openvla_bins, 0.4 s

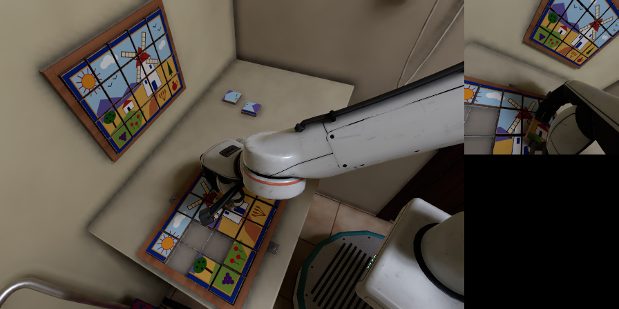R -14 92 604, 8 60 80, -57 -63 53, 50, tips 21 31 176, 34 102 178, 9 102 177, -14 60 80, -31 59 73. Base. Camera 1437, -8 -60 -79

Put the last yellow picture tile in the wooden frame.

108 173 96 124 93 83 66 128 128 128 128 128 128 128 128 128 128 128 128 128 128 128 128 128 128
